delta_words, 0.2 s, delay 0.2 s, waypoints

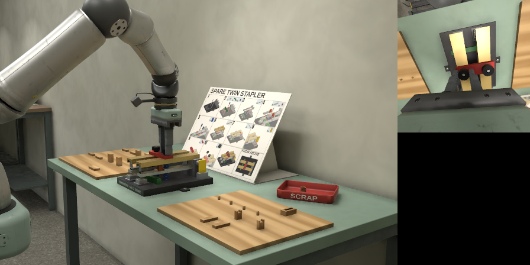R -95 263 1338, 0 100 0, -49 0 87, 26. Base. Camera 373, 0 16 99, 100 0 0

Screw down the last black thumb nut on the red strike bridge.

R right 1 down 1 cw 42 close 26
